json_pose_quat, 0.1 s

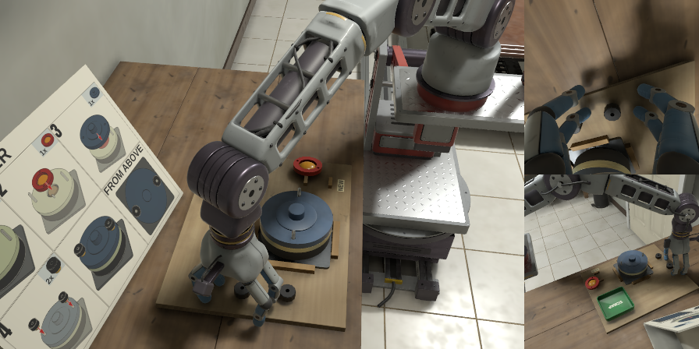R 937 -394 31, 0 1 -100, -31 -95 -1, 75, tips 19 -46 147, 18 45 147, -18 41 146, -18 -41 146. Base. Camera 1399 -283 720, -73 -11 -67, -15 99 0
{"arm": {"position": [0.937, -0.394, 0.031], "rotation": [0.004, -0.988, 0.155, 0.003], "gripper": 0.075, "thumb": [0.019, -0.046, 0.147], "index": [0.018, 0.045, 0.147], "middle": [-0.018, 0.041, 0.146], "ring": [-0.018, -0.041, 0.146]}, "base": [0.000, 0.000, 0.000]}

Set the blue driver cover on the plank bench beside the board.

{"arm": {"position": [0.937, -0.394, 0.041], "gripper": 0.095, "thumb": [0.019, -0.057, 0.147], "index": [0.018, 0.057, 0.147], "middle": [-0.018, 0.057, 0.147], "ring": [-0.018, -0.057, 0.147]}}
